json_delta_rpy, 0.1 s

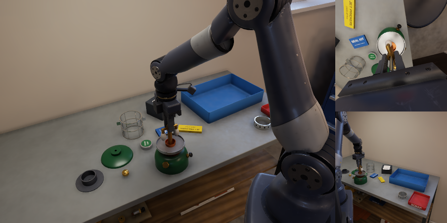R 461 -181 183, -1 0 -100, -69 73 1, 21. Base. Camera 232 449 710, 28 -77 -57, -95 -31 -6

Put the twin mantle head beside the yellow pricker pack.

{"arm": {"position": {"x": 0.1, "y": 0.6, "z": 8.3}, "grip": 0.15}}
